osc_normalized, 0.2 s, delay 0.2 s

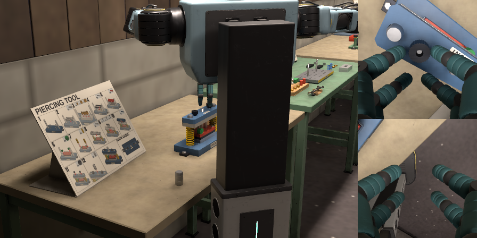R 364 -241 298, 0 0 -100, -1 -100 0, 34, tips 19 -25 131, 19 25 131, -19 25 131, -19 -25 131. L 445 -36 161, 0 0 -100, -97 25 0, 27, tips 19 22 131, 19 -21 131, -19 -14 129, -19 13 129. Base. Camera -1292 521 665, 92 -24 -30, -25 -97 -1

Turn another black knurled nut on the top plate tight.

[-0.002, 0.000, 0.001, 0.000, 0.000, 0.000, 0.39, 0.000, 0.000, 0.000, 0.000, 0.000, 0.000, 0.000, 0.000, 0.000, 0.000, 0.000, 0.000, -0.039, -0.024, -0.001, 0.002, 0.001, 0.674, 0.50, 0.000, 0.000, 0.000, 0.000, -0.009, 0.000, 0.000, -0.023, 0.007, 0.000, 0.030, 0.007, 0.000, 0.000, 0.000]
